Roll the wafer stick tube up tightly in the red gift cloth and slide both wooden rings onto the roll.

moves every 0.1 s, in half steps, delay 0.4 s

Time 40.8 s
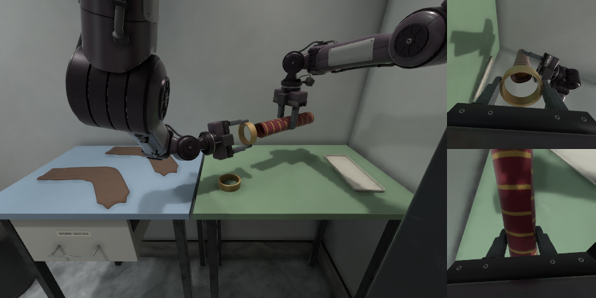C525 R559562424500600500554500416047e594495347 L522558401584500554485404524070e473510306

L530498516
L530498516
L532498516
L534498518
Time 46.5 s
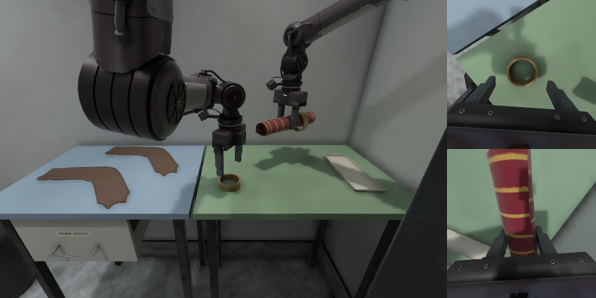C525 R559562424500600500446500584047e601462371 L506580381500600501555500584092e478511304

L500550502
L498558502
L496550500
L498536498500500500500
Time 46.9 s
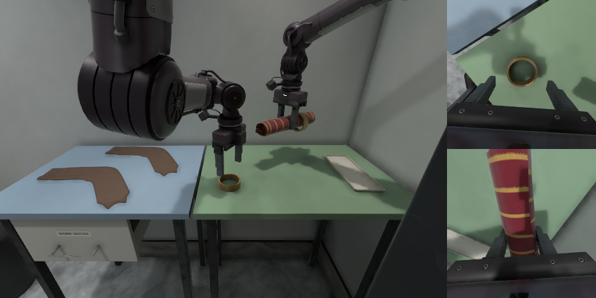C525 R559562424500600500446500584047e600462371 L506580381500600501555500584092e478511304

L500520498500500500475
L502510498
L502506498
hold
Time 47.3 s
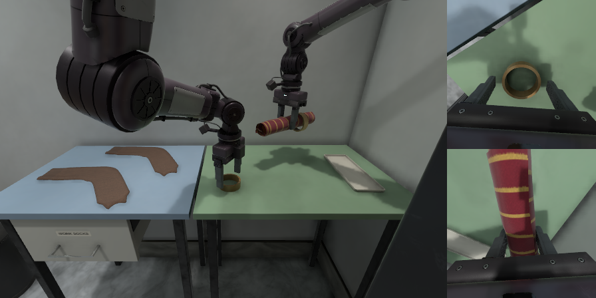C525 R559562424500600500446500584047e600462371 L505592381500600500555500584092e469509309

hold
hold
hold
hold
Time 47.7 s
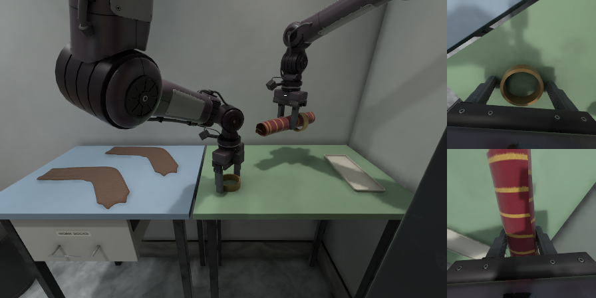C525 R559562424500600500446500584047e601462371 L505595381500600500555500584092e468509310

L502498498500500500495
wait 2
L502470498
L502442498502500498500
L506438502506500492500
L510448508510502482500e514506476
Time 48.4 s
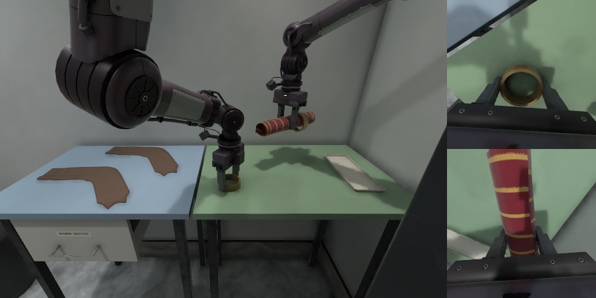C525 R559562424500600500446500584047e600462371 L505595382500600500555500584070e469509310

L516460514516502472500e500500472
L522468518522504464500e482494470
L524470524528504458500e474492466
L526470526533504454500e480494464
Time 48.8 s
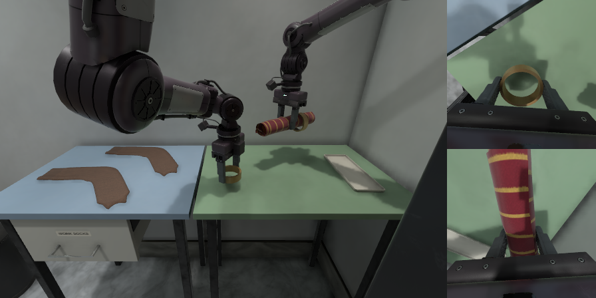C525 R559562424500600500446500584047e600462371 L506586382503600503555496584070e470510306

L528470526535504452500e490494466
L528470524535504452500e500496474
L528470524533504454500e508500484
L528468524533502454500
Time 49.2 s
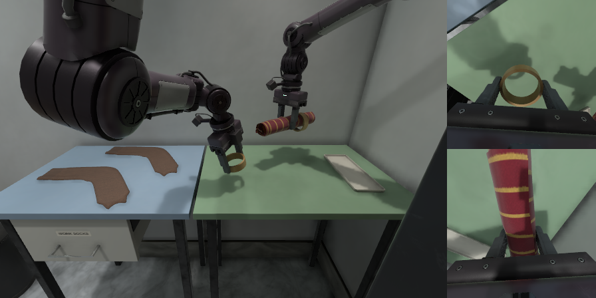C525 R559562424500600500446500584047e600462371 L510578386528594518553469579070e468509299

L526466524535502454500
L524466522535502454500
L522464522535502454500
L520464520535502454500
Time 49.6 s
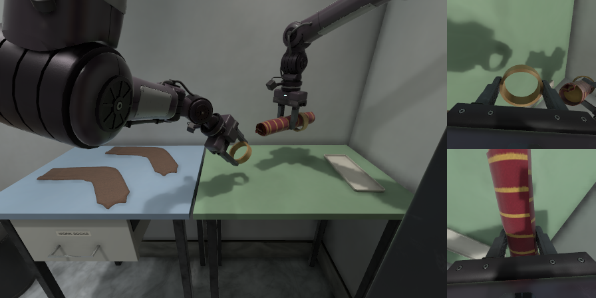C525 R559562424500600500446500584047e600462371 L516572392559571538538434565070e467508292

L522464518535502454500
L520464518532502458500
L510476510520500474500
hold
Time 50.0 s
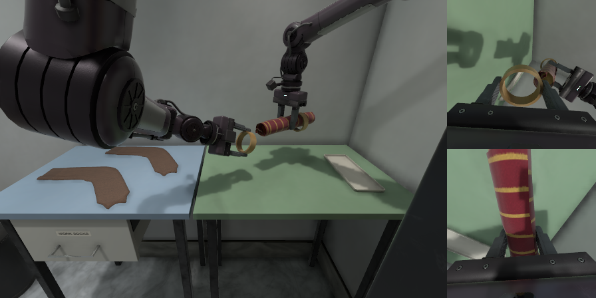C525 R559562424500600500446500584047e600462371 L521565398579536551511411545070e470509295

L502496496
hold
L502498498
hold
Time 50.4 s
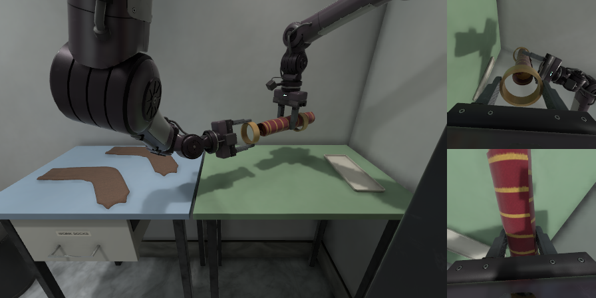C525 R559562424500600500446500584047e600462371 L524559402584501554485404524070e470510306

L504498500
L516496504
L528494510
L532494514
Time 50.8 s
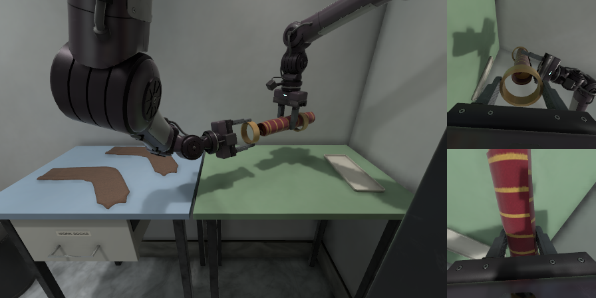C525 R559562424500600500446500584047e601462371 L524558402584500554485404524070e470510306

L532496514
L532498514
L530498516
L530498516
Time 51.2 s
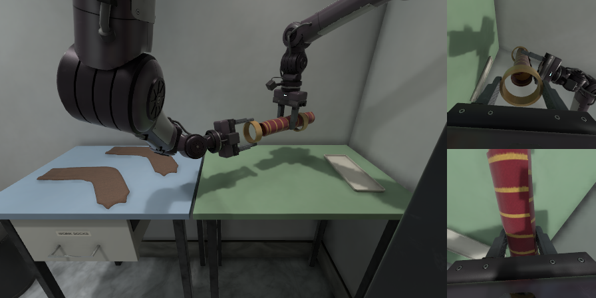C525 R559562424500600500446500584047e600462371 L527558403584500554485404524070e472510307

L530498514
L530498516
L530498516
L534498518
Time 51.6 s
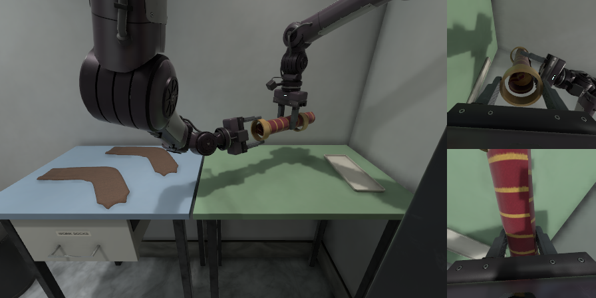C525 R559562424500600500446500584047e601462371 L533558407584500554485404524070e475510310

L536500518e526498534
L534498520
L528498514
L516498506
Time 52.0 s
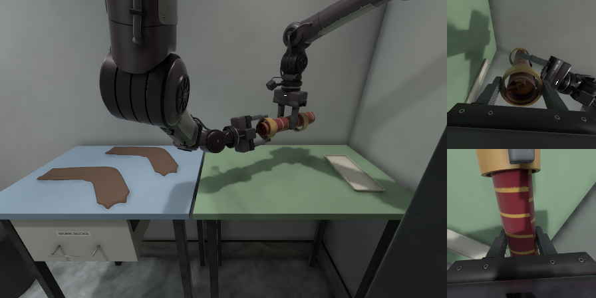C525 R559562424500600500446500584047e601462371 L540558412584500554485404524070e478511314

hold
hold
hold
hold
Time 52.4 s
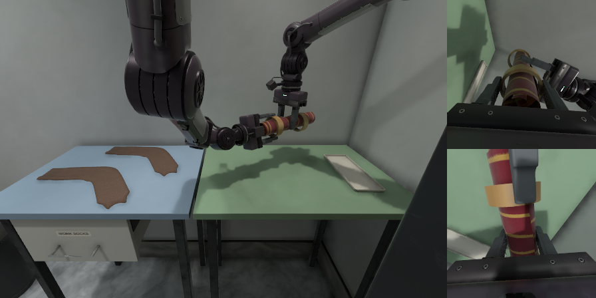C525 R559562424500600500446500584047e601462371 L547558416584500554485404524070e483510319

L500498498
hold
hold
L500498498500500500522
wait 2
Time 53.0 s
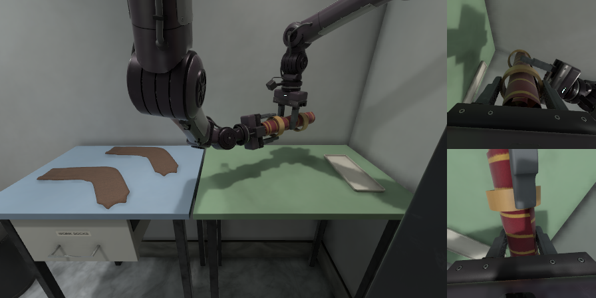C525 R559562424500600500446500584047e601462371 L547558416584500554485404524070e483510320

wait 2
L500496496
L496496494
L472498480
L446500463
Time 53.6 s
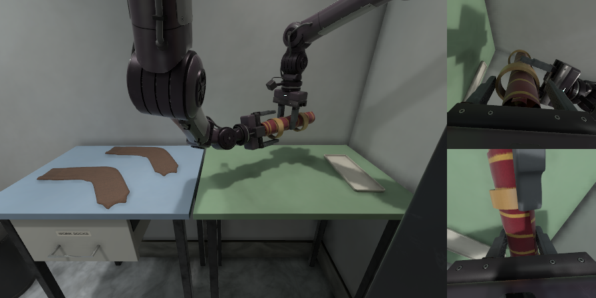C525 R559562424500600500446500584047e601462371 L547558417584500554485404524092e483510320

Re490492502 L434500455
R500498494 L434498455
R502510490e492496502 L434498455
R506524484e494502500 L432500455
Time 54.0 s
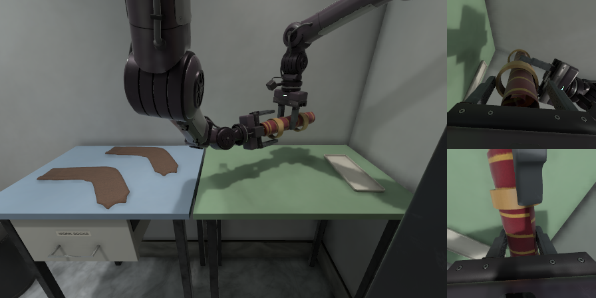C525 R559562424500600500446500584047e601462371 L545558415584501554485404524092e482510318

R508538476e496508498 L433500453
R508552468e496512496 L436498455
R508560464e494516494 L462496472
R510560464e494524492 L488498490
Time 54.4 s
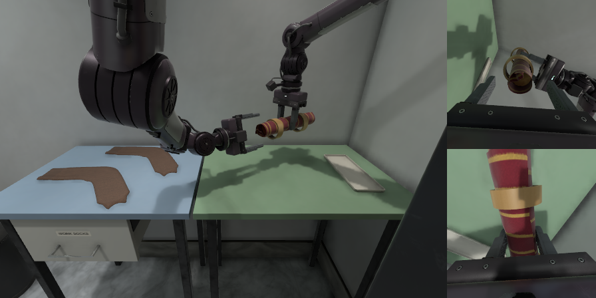C525 R559563423500600500446500584047e600460371 L530558406584501554485404524092e474510308

R510560466e492532488 L502498498
R510558470
R506548478
R504538484
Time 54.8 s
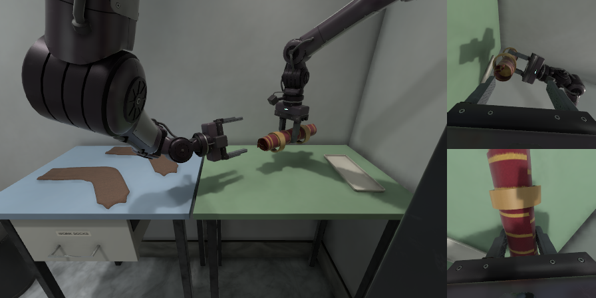C525 R560576417500600500446500584047e600464370 L516558397584501554485404524092e467509302

R502528492
R502518496
R502508496
hold
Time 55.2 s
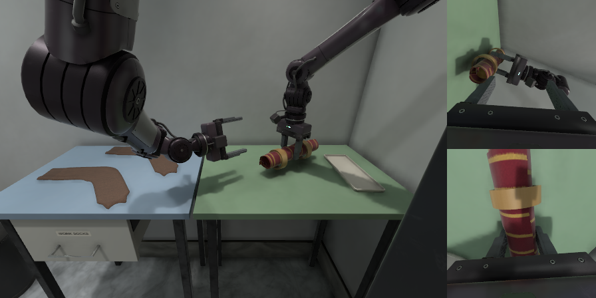C525 R562587412500600500446500584047e599470368 L517558397584501554485404524092e467509302

hold
R502496498
hold
hold
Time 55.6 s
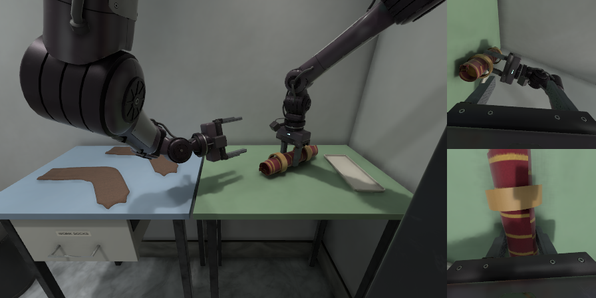C525 R562592411500600500446500584047e596473366 L516558397584500554485404524092e467509302

hold
hold
R502498496500500500529
hold
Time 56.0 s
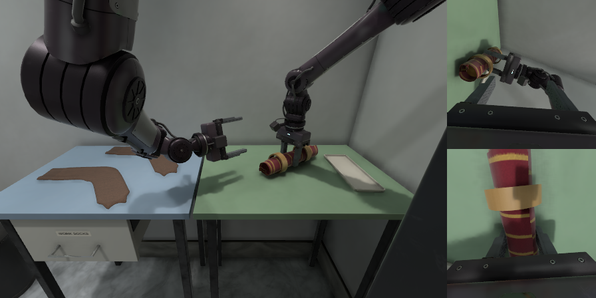C525 R562592411500600500446500584047e596473366 L517558397584500554485404524092e467509302

hold
hold
hold
hold
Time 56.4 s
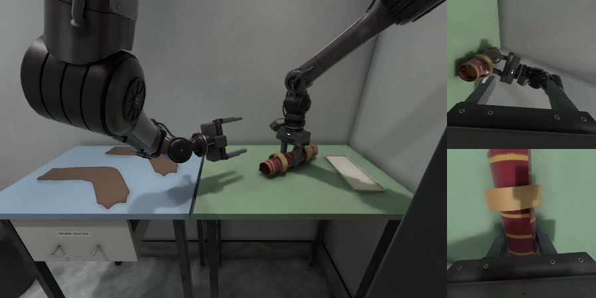C525 R562592411500600500446500584047e596473366 L517558397584500554485404524092e467509302

hold
hold
hold
R502468498
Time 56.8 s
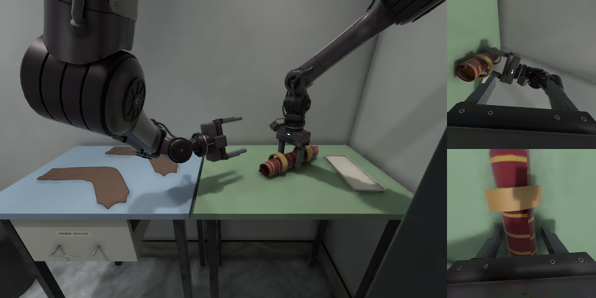C525 R562592411500600500446500584076e595473366 L517558397584500554485404524092e467509302

R502426496
R504400498
R504396496
R502426498
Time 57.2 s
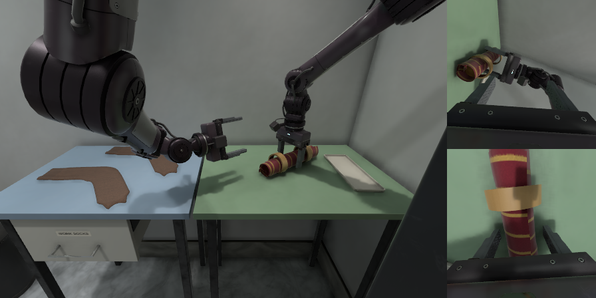C525 R562592411500600500446500584076e595473366 L517558397584500554485404524092e467509302

R500470498
hold
hold
hold
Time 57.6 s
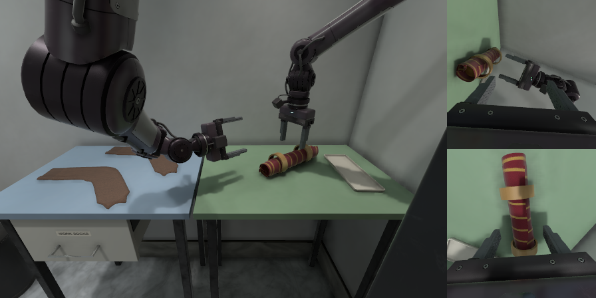C525 R562571411500600501446499584076e608460371 L517558397584500554485404524092e467509302

R504498496
hold
hold
hold
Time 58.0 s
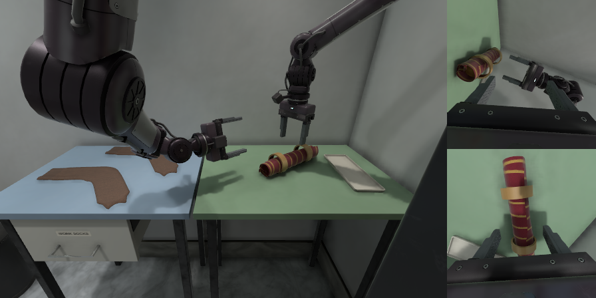C525 R562570411500600500446500584076e609458372 L517558397584500554485404524092e467509302

hold
hold
hold
hold
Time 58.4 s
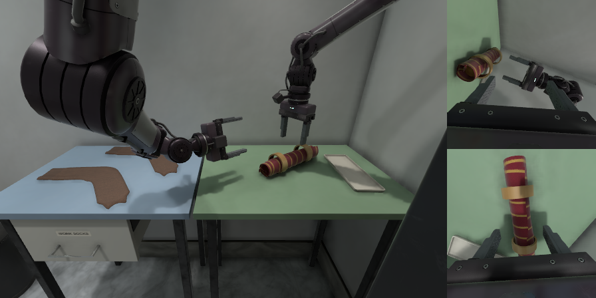C525 R562570411500600500446500584076e609458372 L517558397584500554485404524092e467509302

hold
hold
hold
hold
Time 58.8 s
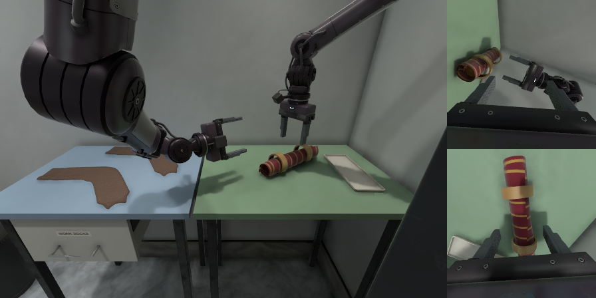C525 R562570411500600500446500584076e609458372 L517558397584500554485404524092e467509302

hold
hold
hold
hold
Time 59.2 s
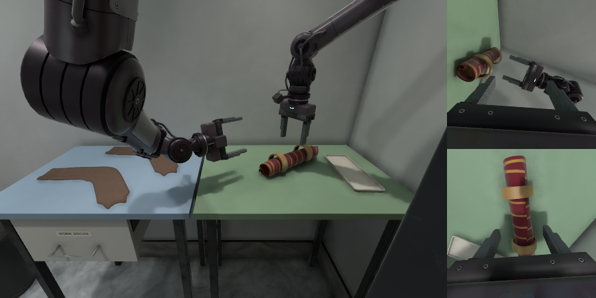C525 R562570411500600500446500584076e609458372 L517558397584500554485404524092e467509302

done
